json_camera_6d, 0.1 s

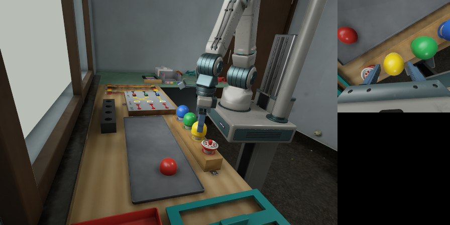R 121 46 685, -8 92 39, 16 -37 91, 70. Camera 408, 8 -92 -39
{"arm": {"position": [0.121, 0.046, 0.685], "rotation": [-0.985, -0.133, 0.113, 0.156, -0.374, 0.914], "gripper": 0.070}}

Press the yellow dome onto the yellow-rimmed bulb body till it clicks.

{"arm": {"position": [0.122, 0.023, 0.676], "rotation": [-0.985, -0.133, 0.113, 0.155, -0.374, 0.914], "gripper": 0.070}}
